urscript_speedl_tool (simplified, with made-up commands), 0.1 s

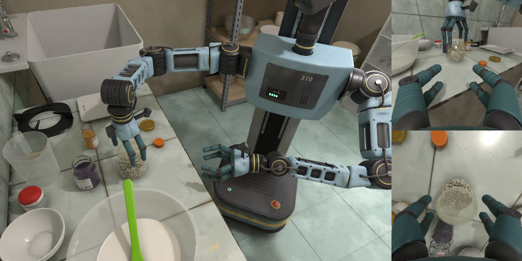R -183 626 542, 0 100 0, 66 0 -75, 90, tips 19 -53 131, 19 53 131, -19 52 131, -19 -53 131. L 64 659 526, -99 12 8, 8 0 100, 55, tips 19 36 131, 19 -35 131, -19 -35 131, -19 34 131. Camera 731, 3 70 71, 100 -4 0

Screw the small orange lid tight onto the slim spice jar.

right: speedl(in_tool([0.000, 0.000, 0.000, 0.00, 0.00, 0.00]), a=5)
right: rq_move(50)
right: set_thumb([0.000, 0.000, 0.000])
right: set_index([0.000, 0.000, 0.000])
right: set_middle([0.000, 0.000, 0.000])
right: set_ring([0.000, 0.000, 0.000])
left: speedl(in_tool([0.000, 0.000, 0.000, 0.00, 0.00, 0.00]), a=5)
left: rq_move(107)
left: set_thumb([0.000, 0.000, 0.000])
left: set_index([0.000, 0.000, 0.000])
left: set_middle([0.000, 0.000, 0.000])
left: set_ring([0.000, 0.000, 0.000])
